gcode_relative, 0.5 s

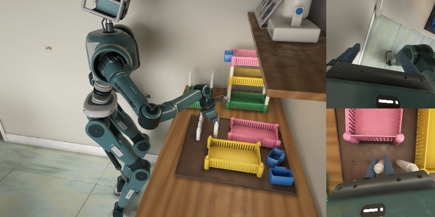R 539 -289 861, 42 -5 -90, -11 -99 0, 19. L 167 331 560, 35 -11 -93, -17 -98 6, 110. Base. Camera 223 -1310 1554, 4 87 -50, 100 -6 -2

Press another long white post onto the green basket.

T1 G91 G1 X0.0 Y6.7 Z21.9 A0.0 B0.0 C0.5 S0.0
